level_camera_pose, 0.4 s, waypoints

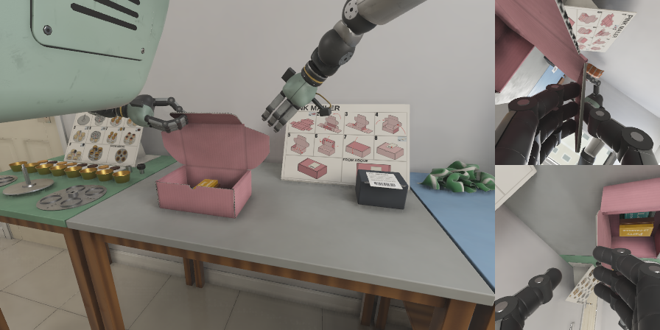R 80 93 706, -49 71 51, -51 23 -83, 33, tips 0 -26 145, 23 25 147, 0 25 146, -23 25 147. L -193 86 729, 97 21 8, 15 -86 49, 0, tips 0 9 144, 23 -5 146, 0 -5 147, -23 -6 146. Base. Camera 1121, -1 31 95, 100 2 0
R520523426451571551449523417033t500500500i500500500m500500500r500500500 L452522432597521508515414549000t500500500i500500500m500500500r500500500 B500500500

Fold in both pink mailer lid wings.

R520523426451571551449523417034 L452522432597521509514414548005t500505501i500495500m500495500r500495500
